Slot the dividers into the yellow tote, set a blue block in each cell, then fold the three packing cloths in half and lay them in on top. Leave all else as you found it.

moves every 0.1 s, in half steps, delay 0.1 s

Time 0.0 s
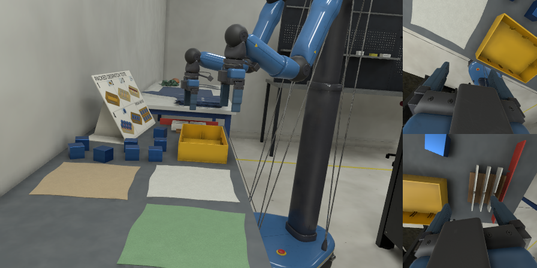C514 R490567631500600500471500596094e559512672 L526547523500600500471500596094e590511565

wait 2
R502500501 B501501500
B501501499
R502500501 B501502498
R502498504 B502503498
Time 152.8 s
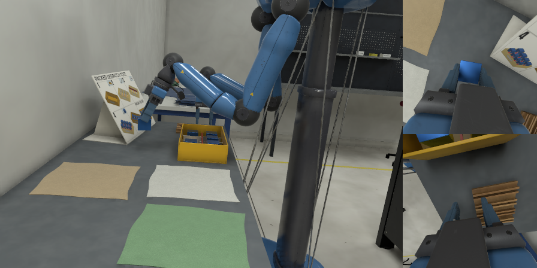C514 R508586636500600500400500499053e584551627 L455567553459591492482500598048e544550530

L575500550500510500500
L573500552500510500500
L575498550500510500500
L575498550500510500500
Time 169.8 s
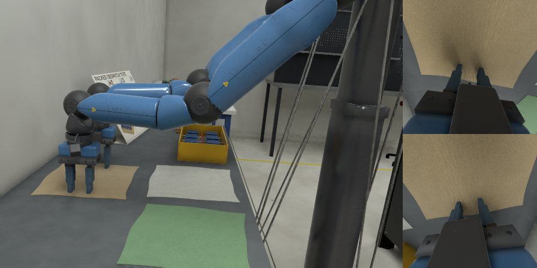C514 R424598503500600500400500497037e500527520 L425598455500600500600500504037e502530439

hold
R498508499500500500495 L501508498500500500495
hold
hold
R500506500
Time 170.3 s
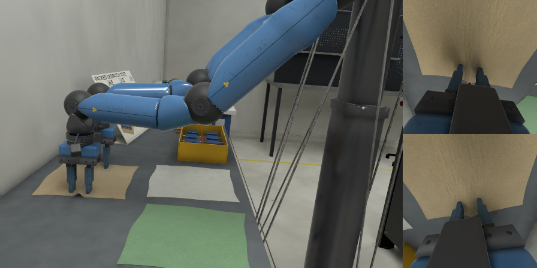C514 R424598503500600501400500497033e500527520 L425598455499600500600501504033e503530439

R500506500498500499495 L500508500501500498496
hold
hold
hold
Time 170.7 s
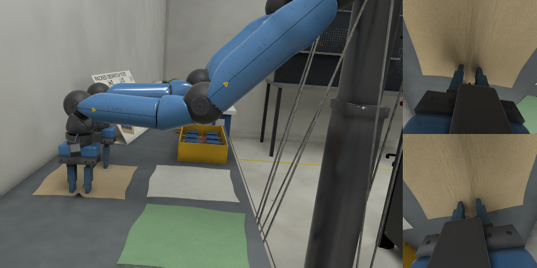C514 R424598503500600500400500497029e500527520 L425598455500600500600500504030e502530439

R498506499500500500495 L501506498500500500494
hold
L500508500
R500504500
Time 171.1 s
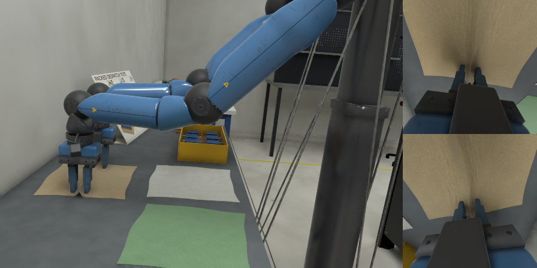C514 R424598503500600500400500497025e500527520 L425598455500600500600500504024e503530439

R500504500500500500495 L500508500500500500496
hold
hold
R498506499
R498506499500500500496 L501508498501500498494
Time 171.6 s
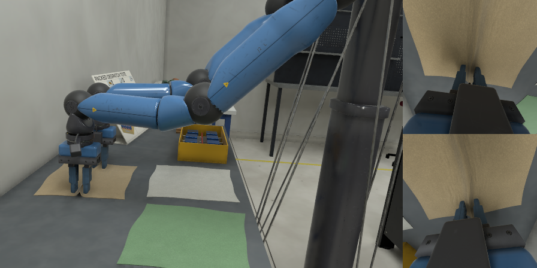C514 R424598502500600500400500497017e500527520 L425598455499600500600501504017e503530439

hold
hold
hold
R499506502498500499495 L501508498500500500496
hold
